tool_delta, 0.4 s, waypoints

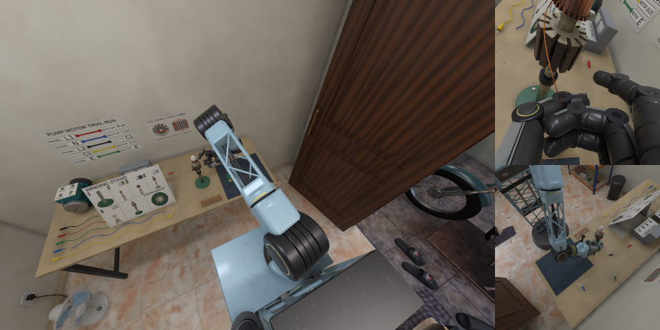R -312 917 759, -87 47 -11, -31 -37 88, 0, tips 0 4 158, 30 31 178, 0 -22 119, -30 -25 119. Base. Camera 1092, 0 78 62, 100 0 0

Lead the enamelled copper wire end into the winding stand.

R496500481488472480500t500507495i500500500m500496500r500500500 B500500500
